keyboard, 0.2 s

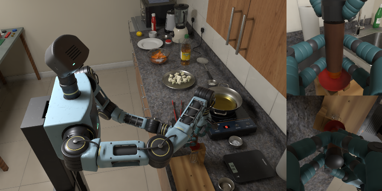R 212 805 713, 0 100 0, -85 0 -52, 0, tips 19 -9 126, 19 2 124, -19 18 130, -19 -18 130. L 198 865 730, 90 0 -43, -43 0 -90, 17, tips 19 16 130, 19 -16 130, -19 -16 130, -19 17 130. Base. Camera 1082, -4 62 78, 100 6 0

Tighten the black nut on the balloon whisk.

R> z16 thumb 0 -18 10 index 0 30 17 middle 0 29 17 ring 0 -30 17 L> x15
